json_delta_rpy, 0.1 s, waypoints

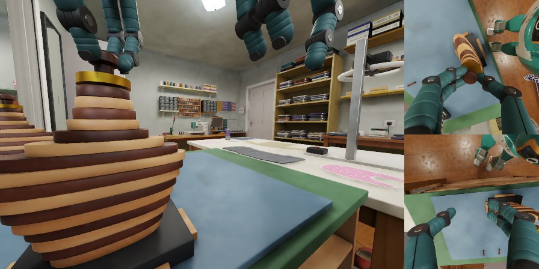R 333 -90 1106, 0 1 -100, -45 89 1, 58, tips 0 -38 145, 12 37 146, -12 37 147. L 343 104 1104, 0 0 -100, -100 1 0, 17, tips 0 17 145, 12 -16 146, -12 -18 147. Base. Head 0 5. Camera 195 0 1031, 100 0 -9, 0 -100 0

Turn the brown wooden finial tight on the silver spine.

{"right": {"position": {"x": -0.4, "y": -0.3, "z": -0.1}, "thumb": {"thumb_x": 0.0, "thumb_y": 0.6, "thumb_z": 0.0}, "index": {"index_x": 0.0, "index_y": -0.5, "index_z": 0.1}, "middle": {"middle_x": 0.0, "middle_y": 0.6, "middle_z": 0.0}}, "left": {"position": {"x": -0.9, "y": 0.8, "z": 0.1}, "rotation": {"roll": 0.0, "pitch": 0.0, "yaw": -28.2}, "grip": 0.02, "thumb": {"thumb_x": 0.0, "thumb_y": -13.3, "thumb_z": -5.3}, "index": {"index_x": 0.0, "index_y": 7.7, "index_z": -2.6}, "middle": {"middle_x": 0.0, "middle_y": 11.5, "middle_z": -3.7}}, "base": {"forward": 0.0, "left": 0.1, "turn_left": 0.0}, "head": {"pan": 0.0, "tilt": 0.2}}
